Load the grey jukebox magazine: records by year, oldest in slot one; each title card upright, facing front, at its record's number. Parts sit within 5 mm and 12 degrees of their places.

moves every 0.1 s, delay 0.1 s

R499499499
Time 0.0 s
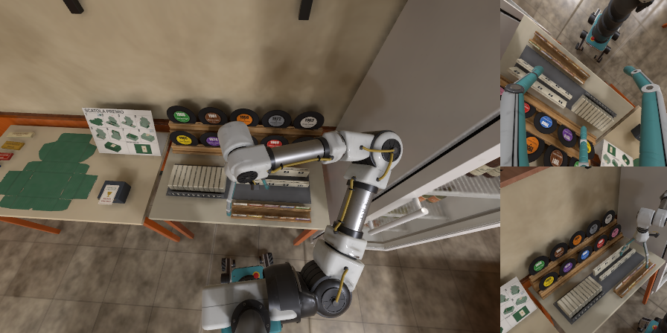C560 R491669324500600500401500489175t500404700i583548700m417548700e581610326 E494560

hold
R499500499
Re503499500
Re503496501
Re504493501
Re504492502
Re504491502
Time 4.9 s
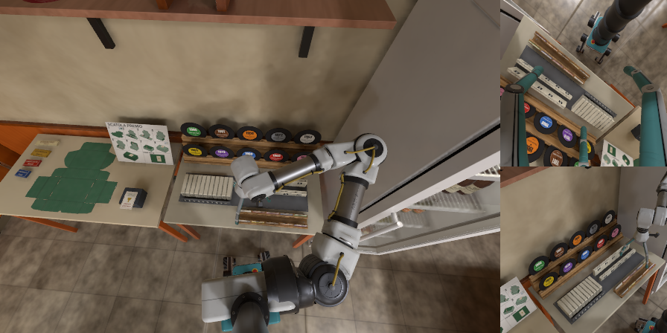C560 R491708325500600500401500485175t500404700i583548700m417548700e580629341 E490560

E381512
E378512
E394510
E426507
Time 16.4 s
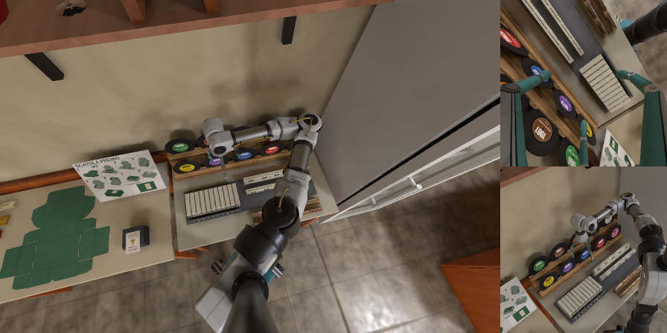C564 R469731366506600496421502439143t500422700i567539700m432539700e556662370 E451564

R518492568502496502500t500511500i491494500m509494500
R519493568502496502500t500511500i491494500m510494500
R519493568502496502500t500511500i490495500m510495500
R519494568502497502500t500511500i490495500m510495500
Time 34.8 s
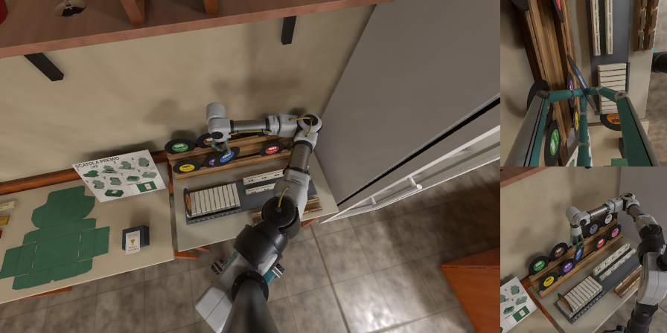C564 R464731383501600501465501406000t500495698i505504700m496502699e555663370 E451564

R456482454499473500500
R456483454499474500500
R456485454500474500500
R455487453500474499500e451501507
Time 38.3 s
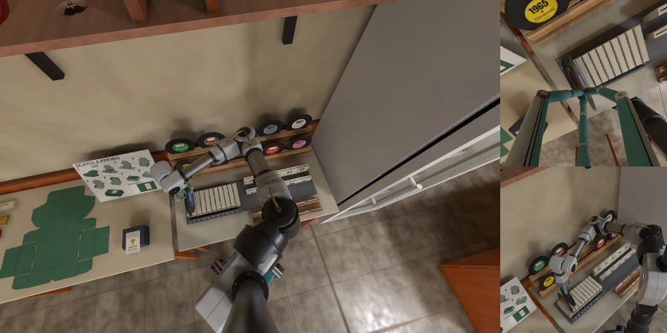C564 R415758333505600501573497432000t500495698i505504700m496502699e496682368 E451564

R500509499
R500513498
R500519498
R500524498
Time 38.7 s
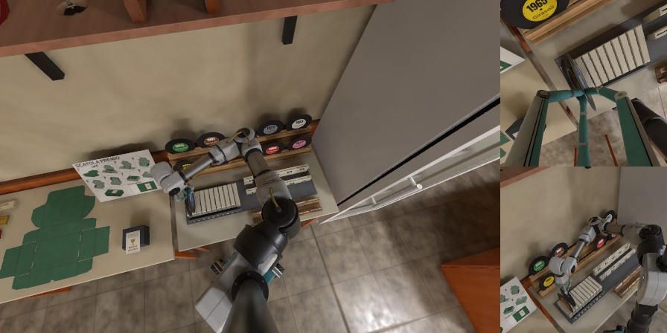C564 R415761333505600501573497432000t500495698i505504700m496502699e495683367 E451564

R500527499
R500528499
R501523499
R501517499
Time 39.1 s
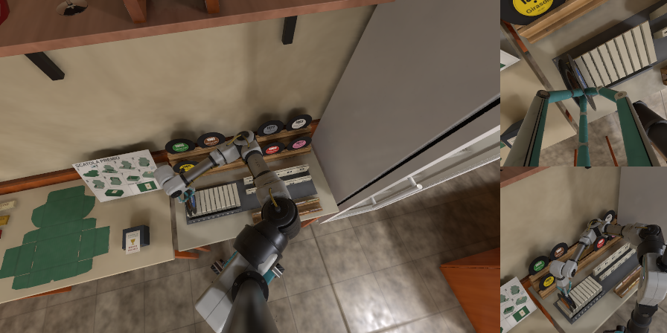C564 R415770333506600501573496432000t500495698i505504700m496502699e495688366 E451564

R500510498
R500504498
hold
hold
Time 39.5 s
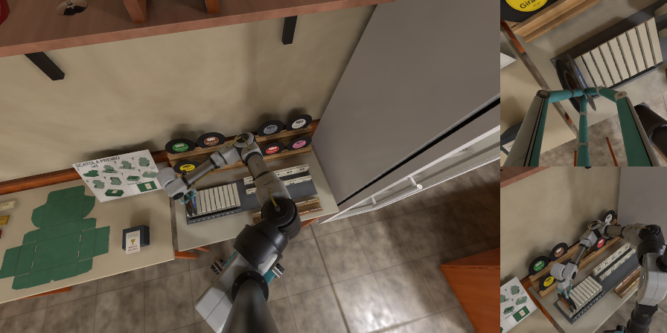C564 R415774333506600501573496432000t500495698i505504700m496502699e495689365 E451564

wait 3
R501500499
hold
hold
Rt500508497i487492495m512494495
R500499499t500499500i500500501m500500501
R500498499i501500500m499500500
R500497499t500499500i501500500m499501500
R500490499t500499500i501501499m499501499
R501481499t500498499i502501499m498501499
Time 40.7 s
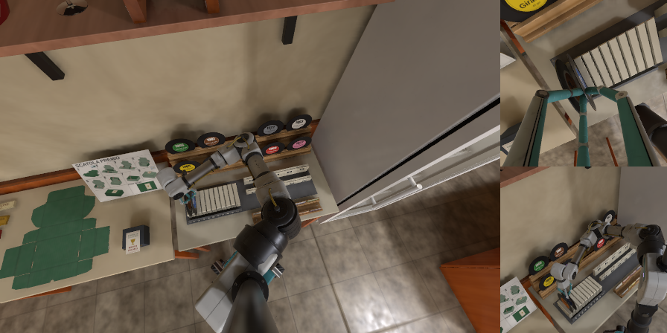C564 R415774333506600501573496432003t500493698i508506700m494503699e496689365 E451564

R505466502t500491500i508504499m492505500e506481509
R511455507t500485501i511506500m488508501
R524452516500502500500t500489501
R538455526500505500500t500495501i504502500
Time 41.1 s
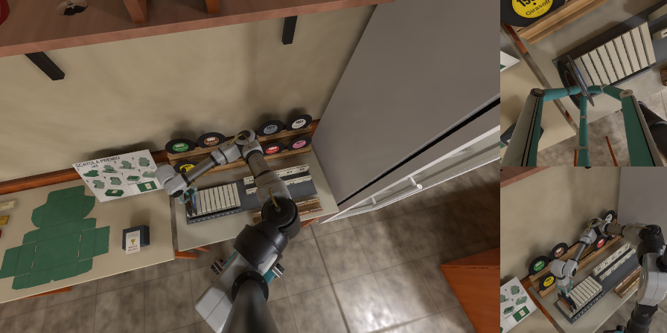C564 R416766334505600501573497432021t500483699i515510699m486508699e497685367 E451564

R550463534500508500500m498501500
R556468539501510500500
R559475541501513500500
R559478541501516500500
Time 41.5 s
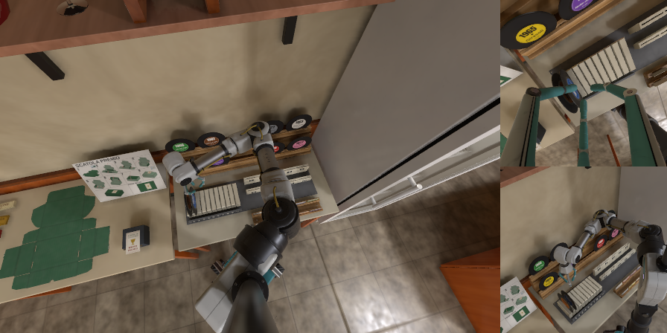C564 R431753345505600501568498426031t500478700i519512700m480511700e517676374 E451564

R560481542501518500500
R561482542501520500500
R561483542501521500500
R561484542501522500500
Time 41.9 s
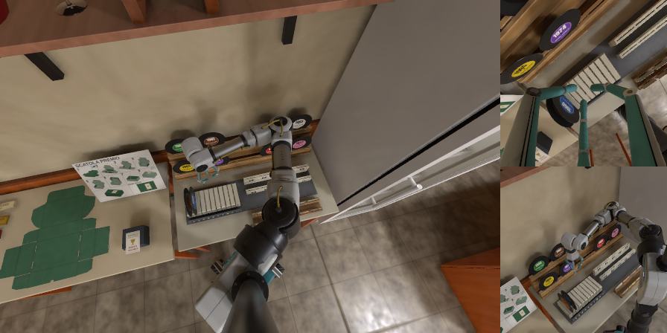C564 R447748357504600501555499416031t500478700i519512700m480511700e533671374 E451564

R562485542501521500500e567474486
R562485543501522500500e566475482
R562486543500521501500
R561487543501522501500
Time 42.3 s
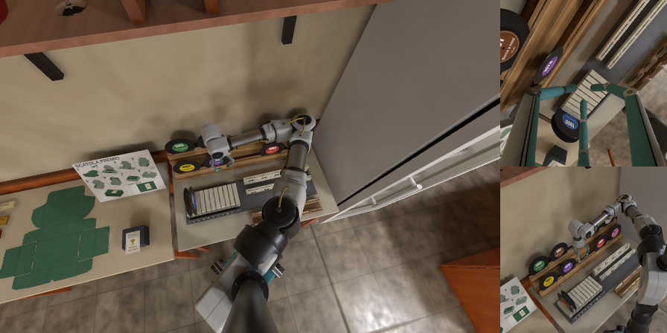C564 R465743371504600501534499406031t500478700i519512700m480511700e554664370 E451564

R561487543501521501500
R561488543501522500500
R562488543501521500500
R562488543500522500500
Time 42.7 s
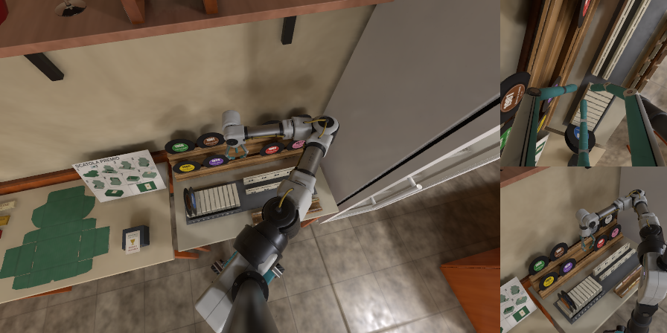C564 R484740385503600500511500401031t500478700i519512700m480511700e571658363 E451564

R562488543501521500500
R562488543501522500500
R562489543501522500500
R562489543501522501500
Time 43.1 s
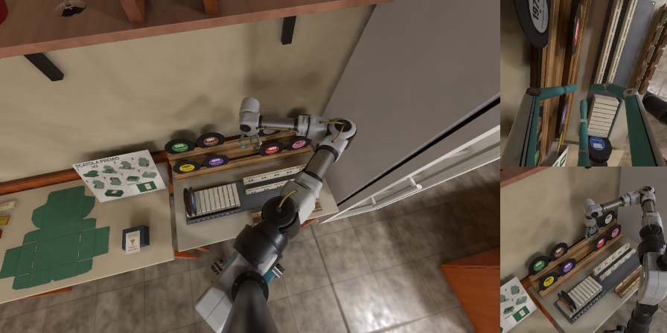C564 R502737398502600500488500401031t500478700i519512700m480511700e582653356 E451564

R562490543501521501500
R563490543501521501500e514495488
R563490543501521500500e510498491
R563491543500522500500
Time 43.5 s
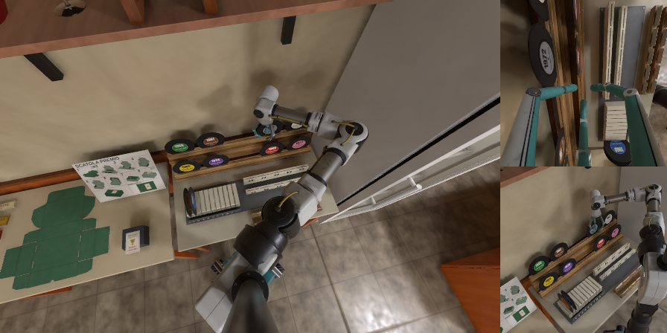C564 R521734412501600500466500406031t500478700i519512700m480511700e588650350 E451564

R562491543500522500500
R562492543500521500500
R562492543501519500500
R562493542501517500500
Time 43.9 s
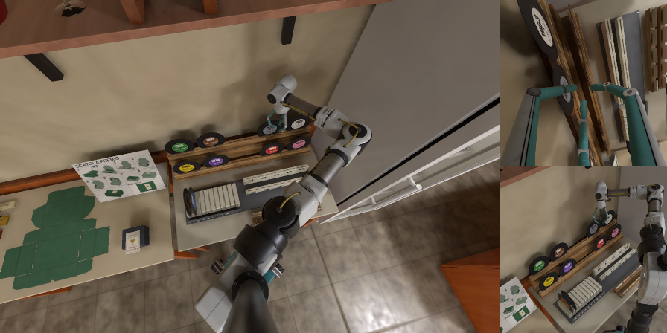C564 R540732427501600499445500416031t500478700i519512700m480511700e589650349 E451564

R562495542501515500500
R561497542501512500500
R558500540501509500500
R552503536501506500500
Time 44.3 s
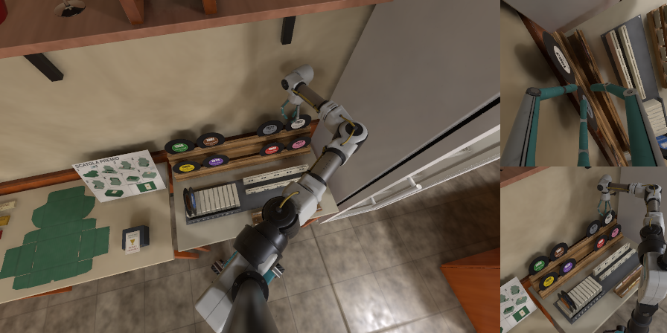C564 R559730440500600499432499427031t500478700i519512700m480511700e586651352 E451564

R540506526501504499500
R527509516
R514507507
hold
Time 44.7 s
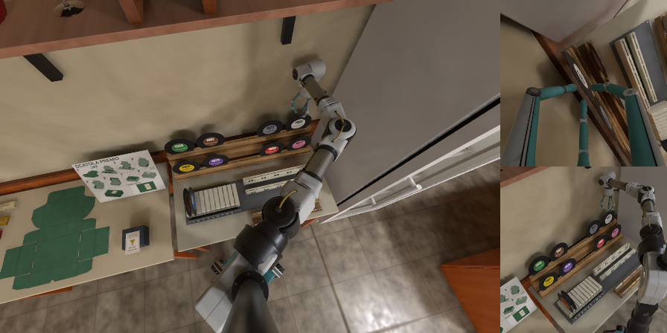C564 R573732450499600499428499431031t500478700i519512700m480511700e579654357 E451564

R502500498
hold
hold
hold
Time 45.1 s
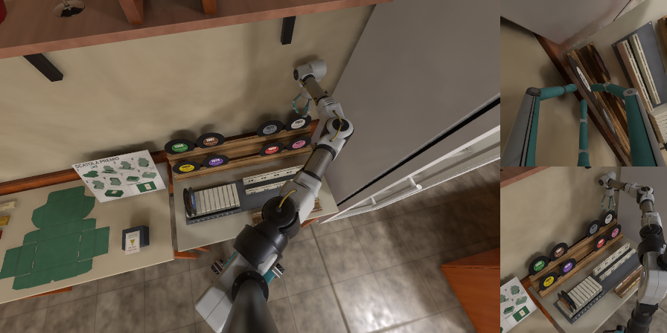C564 R574734451500600500428500431031t500478700i519512700m480511700e578654357 E451564

hold
R499497497
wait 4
R500504497t500505500i496497500m505497500
R501510498
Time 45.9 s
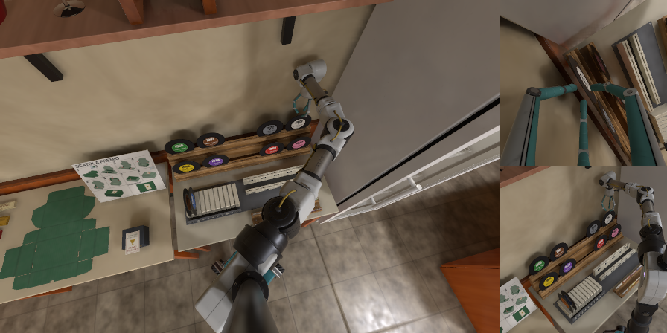C564 R574733451500600500428500431031t500478700i519512700m480511700e578654357 E451564

R501516498500499500500t500505500i496497500m505497500
R501518498t500505500i496497500m505497500
R500515498t500505500i496498500m505497500
R500511497t500505500i495498500m505497500
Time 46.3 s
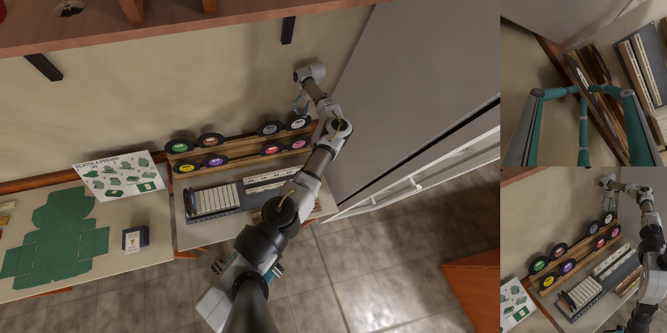C564 R575738452500600500428500431018t500485700i514508700m487507700e577655358 E451564

Rt500505500i495498500m505497500
Rt500505500i496497500m505497500
Rt500505500i496497500m505497500
Rt500505500i500499500m505498500
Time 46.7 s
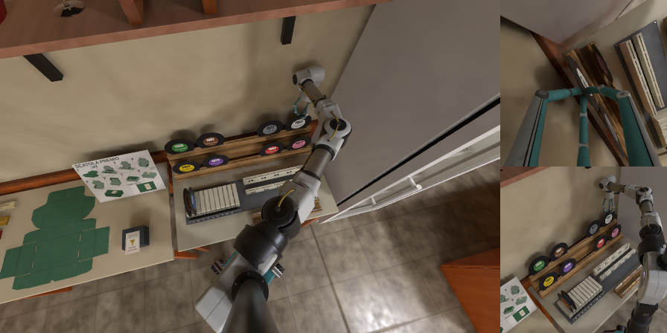C564 R575741452500600500428500430004t500492700i508505700m493504700e577656358 E451564

Rt500504499i495497498m506497498
Rt500510495i485492493m514492493
Rt500516492i477487489m522487488
Rt500518492i476486488m524486487
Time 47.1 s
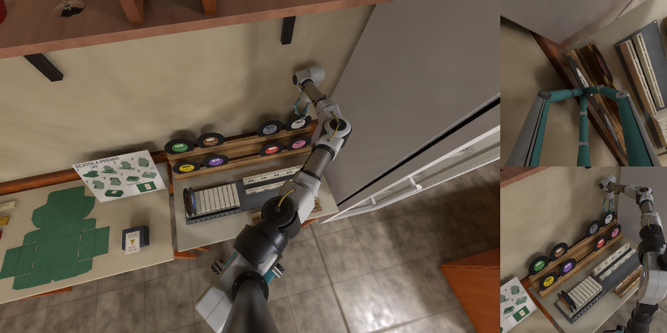C564 R575741452500600500428500430000t500495699i507504699m496503700e577656358 E451564

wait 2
R500497497
R500494497
R500487497
R499477497
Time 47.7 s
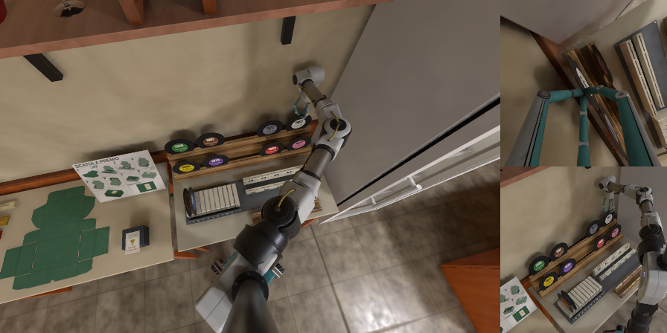C564 R575741451500600500428500430000t500496698i506504699m496502699e577656358 E451564

R499461497
R497449494
R488446482
R477452468
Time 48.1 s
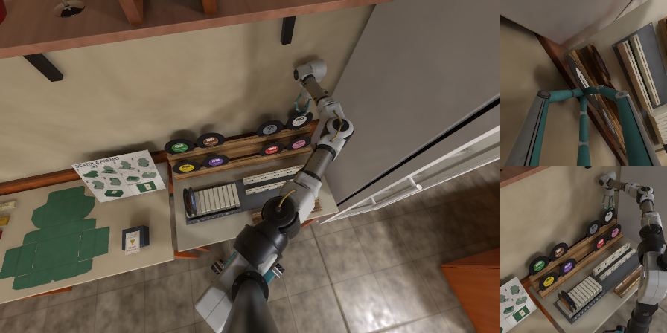C564 R574732451500600500428500430000t500496698i506504699m496502699e578654357 E451564

R464467455e531490476
R455481447e530492473
R448493444
R445501444
